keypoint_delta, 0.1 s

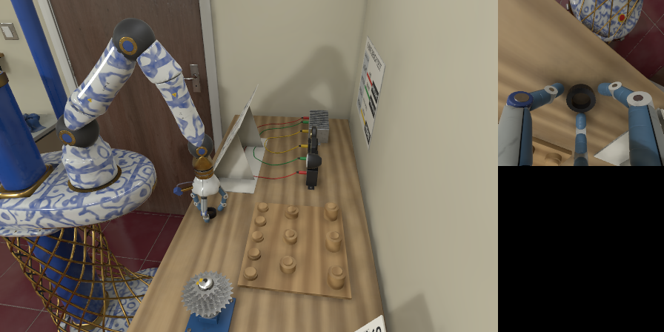R -158 716 824, 0 100 0, 9 0 100, 59, tips 0 -38 147, 33 19 146, -32 19 146. Base. Camera 1553, -2 55 84, 100 3 0

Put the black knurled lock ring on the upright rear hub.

R500500500501500517498500483t500511500i491495500m509495500 B500500500
